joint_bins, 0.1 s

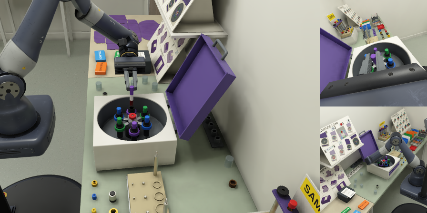R joints -27 44 87 -57 96 -42, 472 -1 211, -1 -94 -33, -100 1 1, 15. Torso joints 494. Base. Camera 400 -862 792, 16 78 -61, 99 -16 6

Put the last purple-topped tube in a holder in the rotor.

128 129 128 128 128 129 22 128 128 128 128
